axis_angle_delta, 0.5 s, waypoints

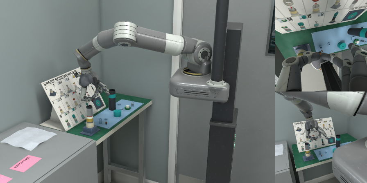R 637 -8 152, -7 -19 -98, -38 -90 20, 0, tips 0 -14 158, 30 95 176, 0 10 160, -30 95 176. Base. Camera -199 1776 899, 29 -90 -34, -95 -30 0

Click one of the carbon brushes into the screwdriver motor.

position: -2.5 8.6 2.9; rotation: -0.02 0.04 1.00 13.1; gripper: 0.0; thumb: 0.0 0.4 -0.2; index: 0.0 0.0 0.0; middle: 0.0 -0.6 -0.3; ring: 0.0 0.0 0.0
base: 0.0 0.0 0.0
